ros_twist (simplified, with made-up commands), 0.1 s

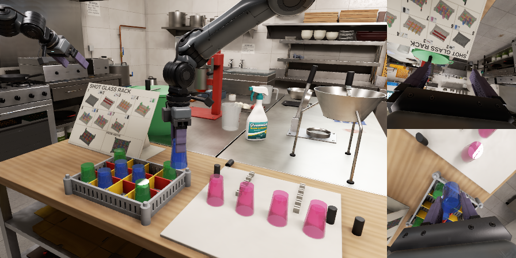R 255 -234 1018, 0 0 -100, -76 -65 0, 42. L 423 309 1216, 77 0 -64, 0 100 0, 94. Base. Camera -406 -550 1307, 88 36 -31, 38 -92 3

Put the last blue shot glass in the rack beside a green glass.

right_twist: {linear: {x: 0.057, y: 0.225, z: -0.002}, angular: {x: 0.00, y: 0.00, z: 0.00}}
right_gripper: {position: 0.028}
left_twist: {linear: {x: 0.000, y: 0.000, z: 0.000}, angular: {x: 0.00, y: 0.00, z: 0.00}}
left_gripper: {position: 0.094}
cmd_vel: {linear: {x: 0.000, y: 0.000}, angular: {z: 0.00}}
